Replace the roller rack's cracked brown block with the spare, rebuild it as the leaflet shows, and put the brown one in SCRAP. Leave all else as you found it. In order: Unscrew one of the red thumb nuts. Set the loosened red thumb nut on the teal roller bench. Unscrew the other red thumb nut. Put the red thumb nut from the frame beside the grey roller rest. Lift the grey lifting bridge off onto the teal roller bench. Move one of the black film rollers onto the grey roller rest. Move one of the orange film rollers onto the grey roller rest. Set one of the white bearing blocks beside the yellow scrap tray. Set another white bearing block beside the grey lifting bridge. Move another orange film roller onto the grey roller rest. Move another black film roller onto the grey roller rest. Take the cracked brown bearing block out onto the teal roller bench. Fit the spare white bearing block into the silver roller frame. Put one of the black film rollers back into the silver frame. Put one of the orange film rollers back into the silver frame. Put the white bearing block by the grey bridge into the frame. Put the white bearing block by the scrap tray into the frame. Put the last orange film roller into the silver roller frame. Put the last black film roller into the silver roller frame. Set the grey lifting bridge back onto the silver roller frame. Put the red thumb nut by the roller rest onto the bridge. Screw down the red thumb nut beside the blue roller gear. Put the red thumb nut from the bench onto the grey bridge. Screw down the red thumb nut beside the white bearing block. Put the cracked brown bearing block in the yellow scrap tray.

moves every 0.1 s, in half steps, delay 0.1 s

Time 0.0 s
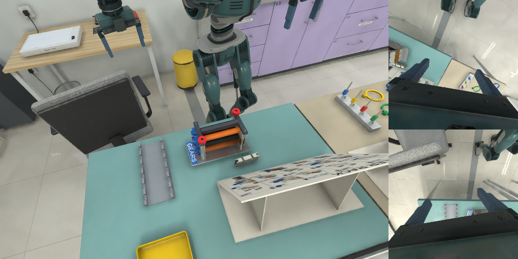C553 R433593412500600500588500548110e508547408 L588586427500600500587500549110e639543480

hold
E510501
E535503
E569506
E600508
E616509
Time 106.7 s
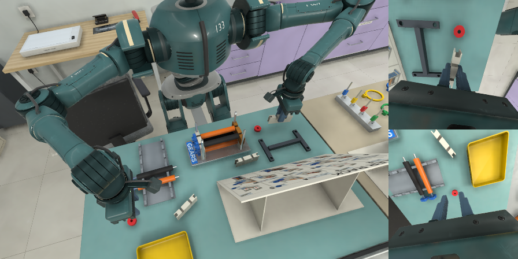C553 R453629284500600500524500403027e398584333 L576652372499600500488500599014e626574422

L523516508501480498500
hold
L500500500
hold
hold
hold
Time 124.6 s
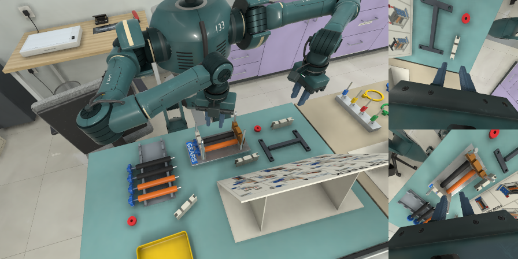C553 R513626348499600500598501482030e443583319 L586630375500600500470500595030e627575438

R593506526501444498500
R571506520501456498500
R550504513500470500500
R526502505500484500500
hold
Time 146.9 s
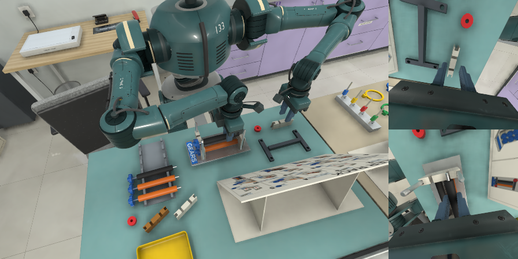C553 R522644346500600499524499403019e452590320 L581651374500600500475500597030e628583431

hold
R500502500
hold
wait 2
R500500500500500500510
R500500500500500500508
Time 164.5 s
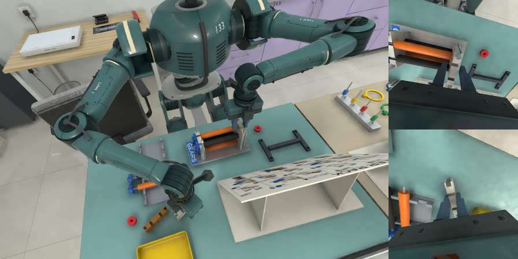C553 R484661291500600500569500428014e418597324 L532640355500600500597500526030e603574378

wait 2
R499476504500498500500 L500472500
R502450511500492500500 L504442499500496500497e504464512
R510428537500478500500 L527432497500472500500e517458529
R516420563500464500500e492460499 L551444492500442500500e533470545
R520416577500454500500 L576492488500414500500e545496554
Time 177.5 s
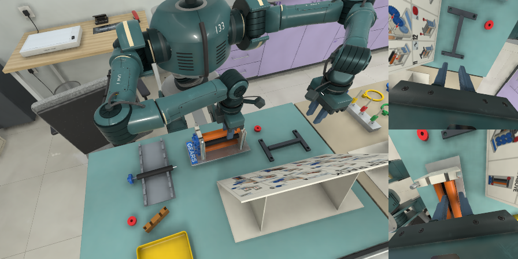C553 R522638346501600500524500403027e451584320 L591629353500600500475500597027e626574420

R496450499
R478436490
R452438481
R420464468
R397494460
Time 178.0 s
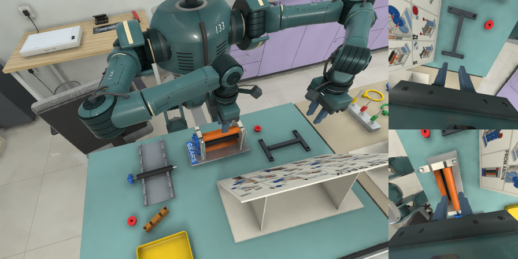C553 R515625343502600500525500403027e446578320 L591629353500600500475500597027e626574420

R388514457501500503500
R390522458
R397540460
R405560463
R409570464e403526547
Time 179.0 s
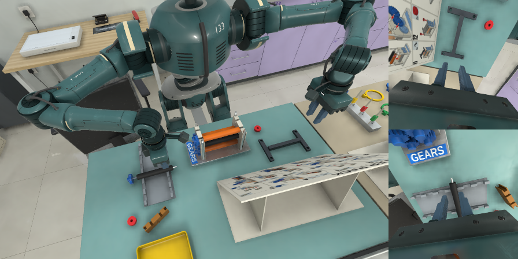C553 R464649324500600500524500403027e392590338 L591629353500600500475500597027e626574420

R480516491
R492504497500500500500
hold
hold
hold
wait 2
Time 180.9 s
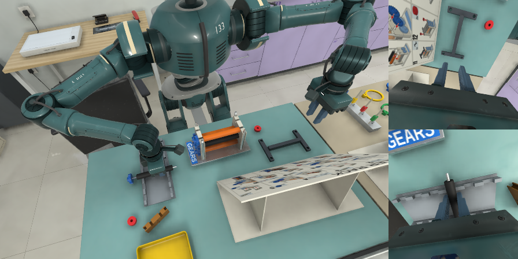C553 R460659323500600500525500403019e389593341 L591629353500600500475500597027e626574420

R536406519e526466475
R555402530
R567404538500500500500
R576410543
R584422546
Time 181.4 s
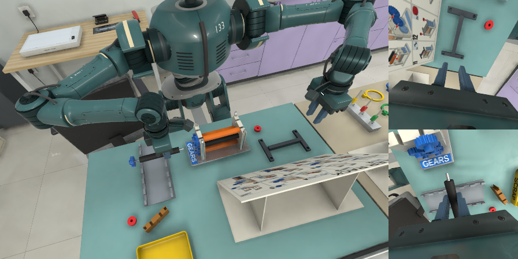C553 R471635328500600500524500403019e397585334 L591629353500600500475500597027e626573420

R596452552e606464450
R607480558e621470455
R610496561
R608500561
R601502556499502497500
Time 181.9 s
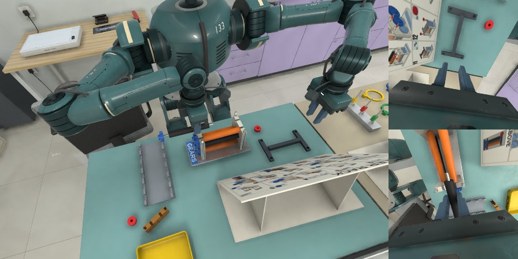C553 R498623343500600500525500403019e427577321 L591629353500600500475500597027e626574420

R589502550
R565504537
R543506523
R522504510
hold
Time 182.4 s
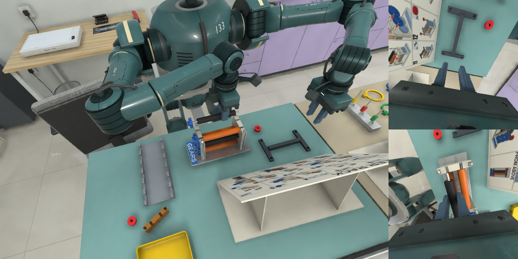C553 R518624354500600500524500403019e452575321 L591629353500600500475500597027e626574420

hold
hold
hold
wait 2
R499520502500498500500
R501540503
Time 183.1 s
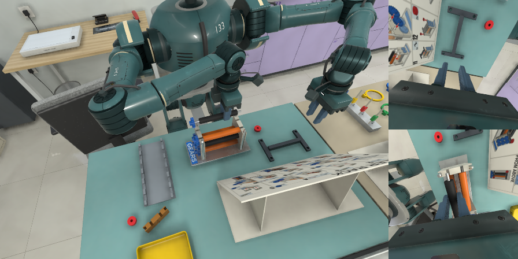C553 R519624355501600500524500403019e453575321 L591629353500600500475500597027e626574420

R501544503
R502536501
R500530500
R500524500
R500520500
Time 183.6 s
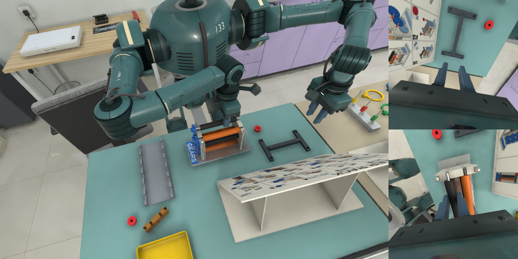C553 R520634355501600500525500403019e453581320 L591629353500600500475500597027e626574420

R500518500
R500512500
hold
hold
R500500500503500499500
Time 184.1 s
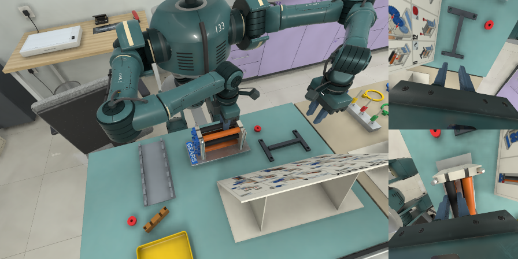C553 R520638355501600500525500403019e454583320 L591629353500600500475500597027e626574420

hold
hold
hold
R500500500498500499510
R500500500498500499508
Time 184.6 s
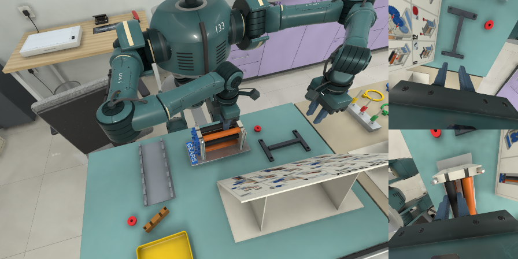C553 R520638355501600501525500403019e453583320 L591629353500600500475500597027e626574420

hold
hold
hold
hold
R500472500
R495444496500496500510 L498504499
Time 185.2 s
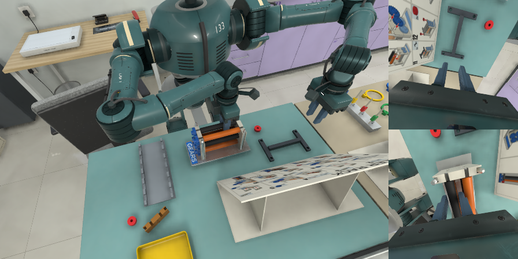C553 R520638355501600500525500403027e453583320 L591629353500600500475500597027e626574420

R471438473500482500500 L484520497
R446452447502468501500 L469542491
R424476427502454501500 L451564487
R411498416499446502500 L440578483
R406514412499442502500 L439580485
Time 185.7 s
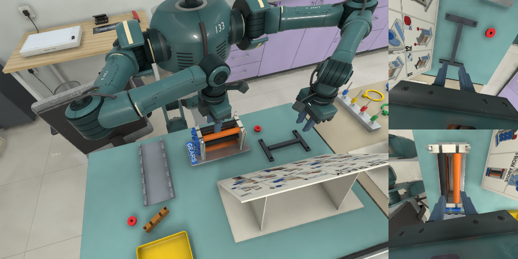C553 R507626343501600501550500413037e439578320 L584640351500600500475500597027e625575415

R406524412500442500500e384520523 L445572487e482518447
R409534415500444500500 L459556490e488512462
R411540416499444502500 L471538492
R412546417499444502500 L485518495
R412548417500444500500 L496506499
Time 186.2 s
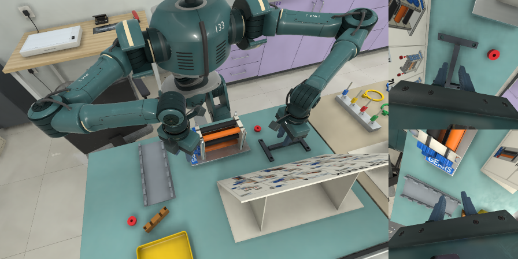C553 R481634320501600501586500449037e409584326 L572655348500600500475500597027e621580402

R412546417500446500500
R412544417499446502500
R413546415497444501500 L500500500
R412546417498444499500
R416544420500448500500
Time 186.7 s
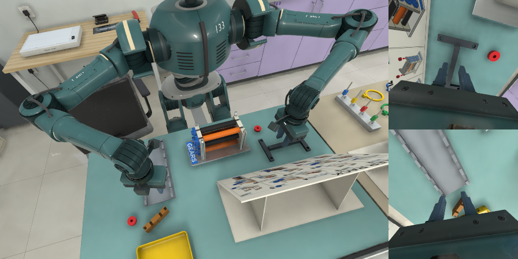C553 R457647298500600500600500497037e395589336 L572655348500600500475500597027e621580402

R423540424499450502500
R439532439499460502500
R456524457500470500500
R478512478498484499500
R494504492
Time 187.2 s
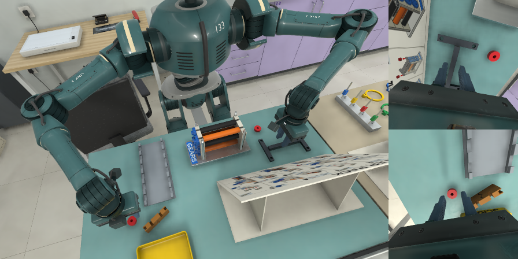C553 R440655282500600501594500533037e392592338 L572655348500600500475500597027e621580402

hold
hold
hold
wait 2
L500518500
L500536500
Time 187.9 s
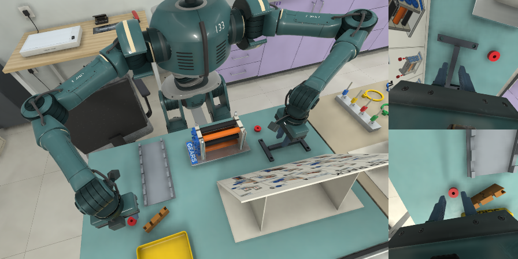C553 R440656281500600500594500533037e392592338 L572655348500600500475500597027e621580402

L500540500
L500532500500498500482
L500518500
hold
hold
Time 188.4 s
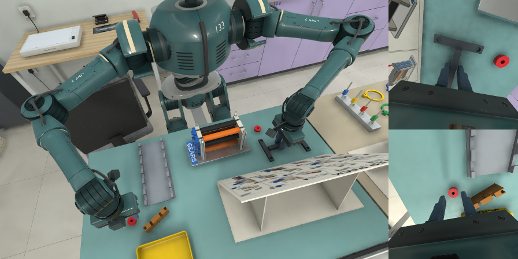C553 R440656281500600500594500533037e392592338 L572663348500600500474500597015e620584401

L500500500
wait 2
L498472499
L492442499
L473414499
L453398501e488450485
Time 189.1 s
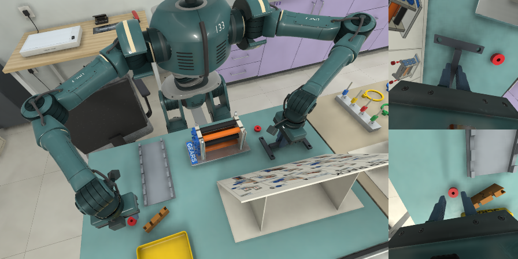C553 R440656281500600500594500533037e392592338 L571657348500600500474500597013e621582401

Re500494500 L439390500500502500500e478442473
L430392501
L417406501
L407426499
L391456498
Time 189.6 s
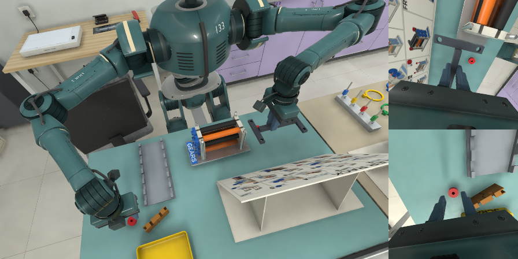C553 R440655282500600500594500533037e392591338 L555630349500600500475500597013e614568394

L375484499e421470422
L368498501500502500500e409476420
L373500500e402480428
L383500502
L398500501
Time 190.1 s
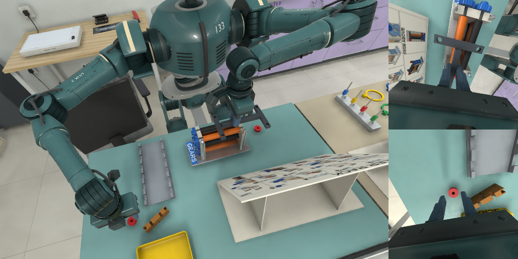C553 R440656281500600500594500533037e392591338 L522625349501600500476500597013e592561374

L424502499
L449506499
L475504498
hold
L500500500
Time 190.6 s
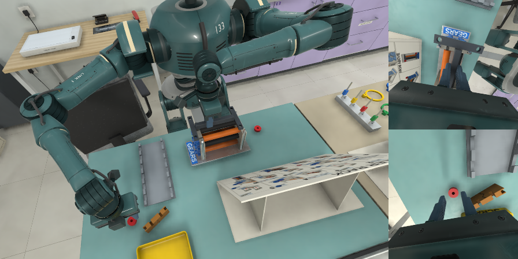C553 R440656281500600500594500533037e392591338 L504625349501600500476500597013e577560366

hold
hold
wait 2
L504500499
L506502500
L510504501
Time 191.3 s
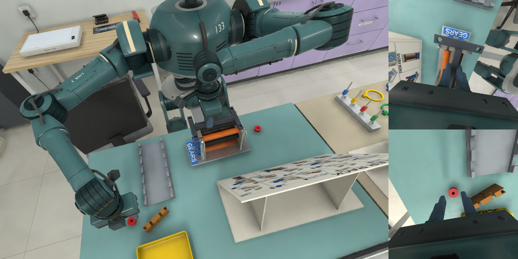C553 R440656281500600500594500533037e392591338 L505626349501600500476500597013e577560366

L510506501
L510504501500498500500
L510504501
L510504501
L510504501502498501500
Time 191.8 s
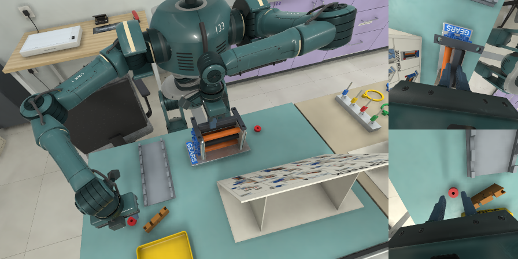C553 R440656281500600500594500533037e392591338 L508627349501600500475500597013e579561367

L510506501
L508508501
L504510499
L500512500
L500512500
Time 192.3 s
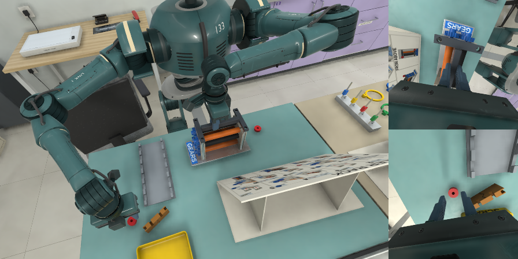C553 R440656281500600500594500533037e392591338 L509629349500600501474499597013e582562367

L500510500
L500510500
L500510500
L502510501
L502510501
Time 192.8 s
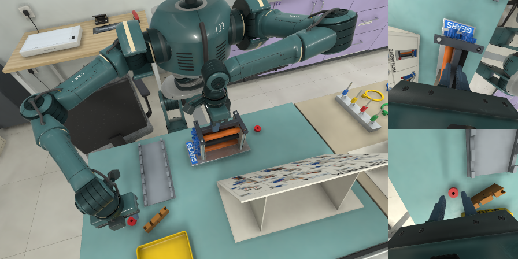C553 R440656281500600500594500533037e392591338 L509632349500600501474499597013e581564367

L500508500
hold
hold
L500500500499500502500
L500498500498500506500
L498498499
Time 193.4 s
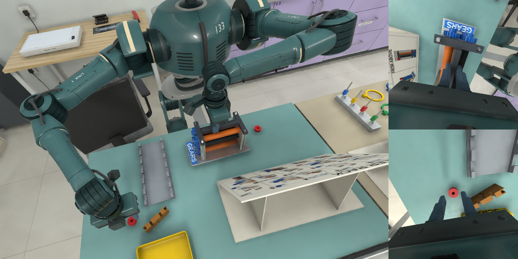C553 R440656281500600500594500533037e392591338 L510633349500600501474499597013e582564366

L496500499
hold
L498502499500500500500
L498502499501500498500
L498504499501500498500
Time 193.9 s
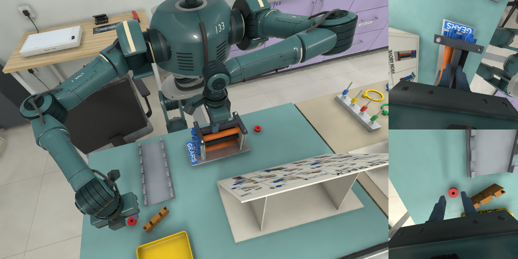C553 R440656281500600500594500533037e392591338 L509633349499600500474500597013e582564367

L500502500
L500502500500500500515
hold
hold
hold
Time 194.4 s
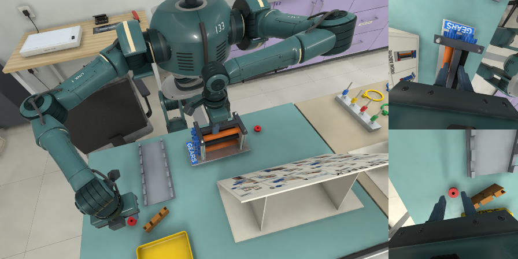C553 R440656281500600500594500533037e392591338 L509633349500600500474500597027e581564366

hold
hold
R500518500
R500536500
R499540502
R500532500500500500486
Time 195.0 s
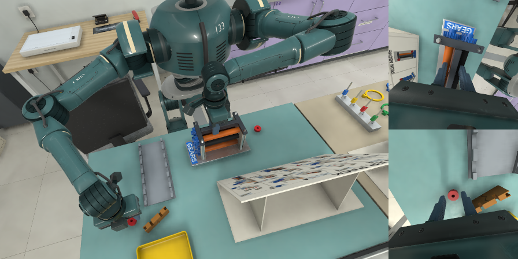C553 R440660281500600500594500533037e392593338 L509633349500600500474500597028e581565366

R499518502
R500506500
hold
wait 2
R506474506500496500500 L500474500
R516446514500490500500 L504450501500492500509
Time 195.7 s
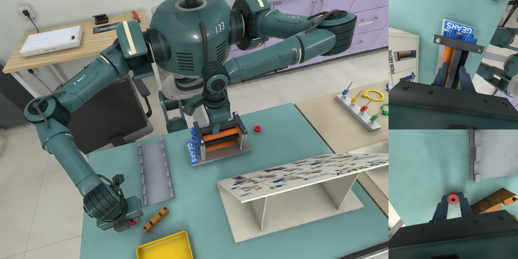C553 R440663282500600500594500533026e393594337 L509633349500600500474500597028e581564366

R544434537500478500500 L520444509500462500500
R572438561500464500500 L538454518500430500500e532458535
R588442575500456500500 L552474522500408500500e541458542
R591444578502456501500 L555496525500400500500
R591446578502454501500 L557508526500396500500
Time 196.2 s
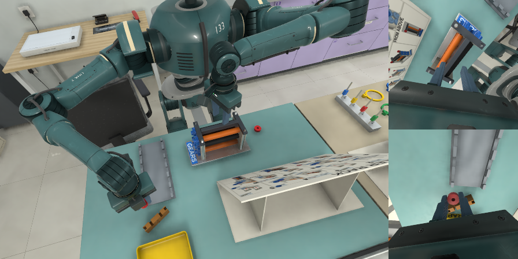C553 R454648293500600499583500555026e393590337 L516622352500600500435500576037e588555373

R591446578502454501500 L557510524500394500500
R591448578500454500500e550478465 L557508524500394500500
R591448578501454498500e566474463 L557508526500394500500
R591448578503454499500e576474463 L557510526500394500500
R592448576502456501500e585474464 L557516526500394500500
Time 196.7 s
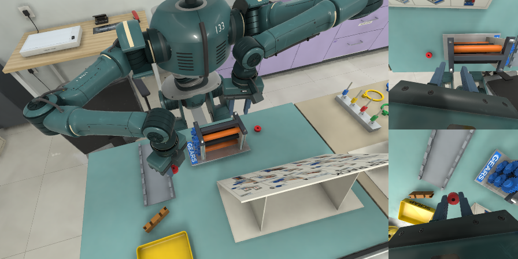C553 R479634314500600499553501585026e406585328 L531624359500600500401500488037e600551385

R585460572500458500500e584476470 L557534524502394501500
R577472565500462500500 L557554524500396500500
R559486550502470501500 L555578523500396500500e527516526
R541494535503480499500 L553592525500398500500
R521498518501490498500 L545594522500414500500
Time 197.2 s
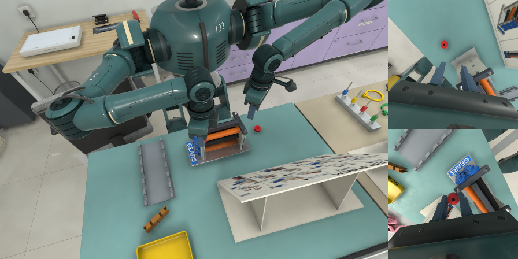C553 R500624332499600500519500598026e428579321 L547636366500600500454500411037e609552396

L536584517500432500500e529566502
L526564511500452500500e533572507
L519544507500468500500e523558508
L509522503501484498500e511532504
Le503512499
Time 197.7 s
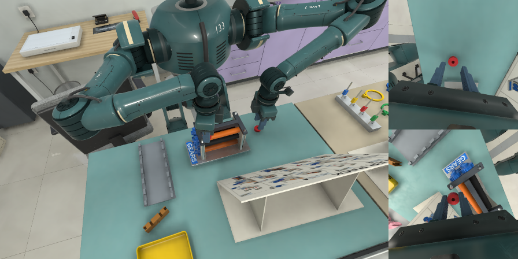C553 R503624334500600500514500599026e431579320 L556656370499600500510500401037e617567398

hold
hold
hold
hold
hold
R489508500
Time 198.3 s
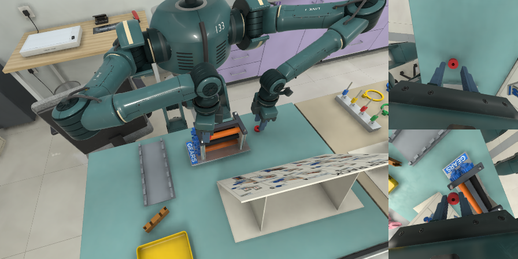C553 R503624334500600500514500599026e431579320 L556657370500600500512500401037e617568398

R480516502
R480518504501498498500
R486516504
R493514502
R498510499
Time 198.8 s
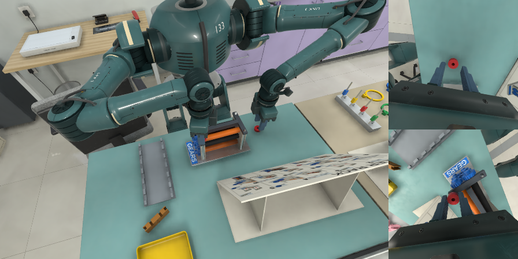C553 R499628335501600500514500599026e426581321 L556657370500600500512500401037e617568398

R500506500
R500504500
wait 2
R500502500
R500504500500508500500
R500504500500550500500
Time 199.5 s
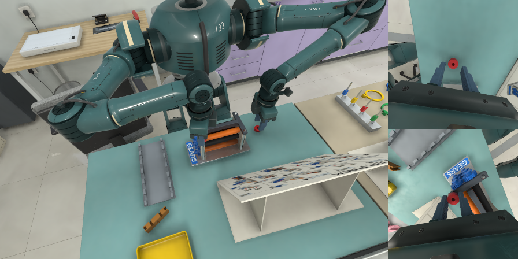C553 R499629335501600500514500599026e426582321 L556657370500600500512500401037e617568398

R501504503500594500500
R501504503500616500500
R501504503500622500500e502490501
R502504501500622500500
R502504501500622500500 L500500500
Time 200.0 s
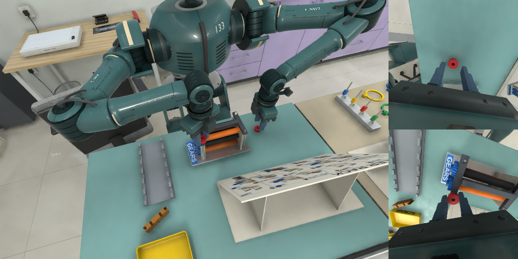C553 R499629335500600500580500560026e426581321 L556657370500600500512500401037e617568398

R502504501501622498500
R500504500501622498500e499492502
R500504500500622500500
R500504500500622500500
R500504500500622500500
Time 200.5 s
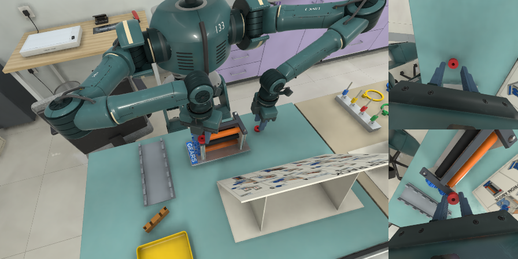C553 R499629335501600500589500454026e426579321 L556657370500600500512500401037e617568398

R500504500500622500500e499486502
R500504500500622500500
R500504500500622500500
R500504500500622500500
R498504499500622500500
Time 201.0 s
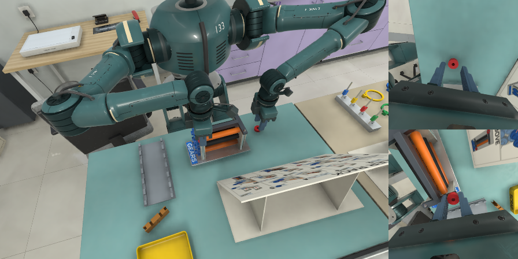C553 R499629335501600500498500400026e426577321 L556657370500600500512500401037e617568398

R498504499500622500500
R497504501500622500500e501488503
R497504501500622500500
R497504501500622500500
R497504501502622501500
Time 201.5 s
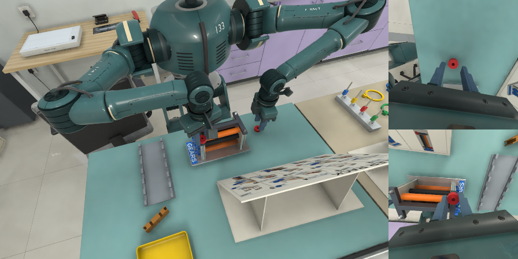C553 R499630334501600500409501458026e425574322 L556657370500600500512500401037e617568398

R497504501502622501500e501488503
R497504501500622500500
R497504501499614502508
R499504502500572500500
R500502500500528500500
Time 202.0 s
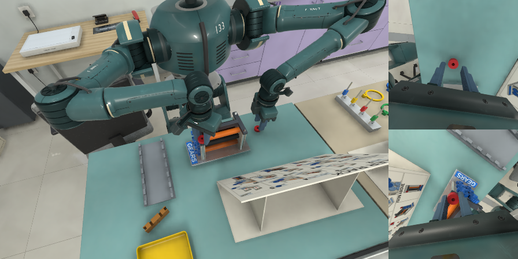C553 R499630335501600500421501562029e425572322 L556657370500600500512500401037e617568398

hold
hold
hold
R500500500500450500500
R502500501500400500500e503504499
